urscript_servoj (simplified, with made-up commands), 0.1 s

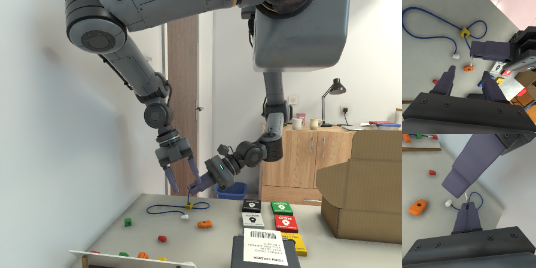R joints -13 30 -77 110 52 -16 146, 256 -9 71, 80 38 -48, 60 -56 57, 4. L joints 78 11 -115 102 -68 6 -75, 264 39 108, -38 4 -92, -89 -27 36, 58. Torso joints 536. Base. Camera 104 740 380, 17 -97 -18, -99 -17 0
right: servoj([-0.2245, 0.5197, -1.3424, 1.9164, 0.9014, -0.2843, 2.5436])
right: rq_move(245)
left: servoj([1.3640, 0.1956, -2.0040, 1.7782, -1.1908, 0.0984, -1.3068])
left: rq_move(97)
set_torso([0.536])
set_base([0.000, 0.000, 0.0000])

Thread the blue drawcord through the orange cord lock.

right: servoj([-0.2425, 0.4983, -1.3334, 1.9039, 0.9177, -0.2691, 2.5752])
right: rq_move(255)
left: servoj([1.3494, 0.3097, -2.0125, 1.9190, -1.1071, -0.0532, -1.2899])
